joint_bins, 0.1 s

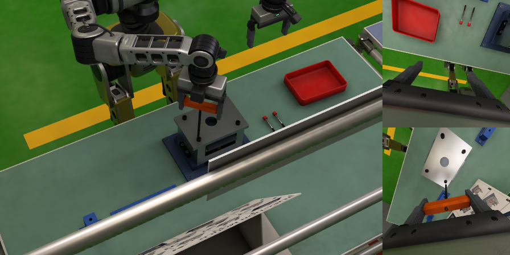R joints 113 21 -96 63 -72 102 -84, 531 -130 1195, 0 -1 -100, 79 61 0, 89. L joints 120 57 -104 117 -70 93 -127, 371 224 1131, 0 0 -100, -11 -99 0, 110. Torso joints 478. Base. Camera 1295 -699 2374, -49 35 -80, 56 83 2

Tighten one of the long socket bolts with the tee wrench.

127 125 128 126 127 128 122 184 128 128 128 128 128 128 128 255 128 128 128 128
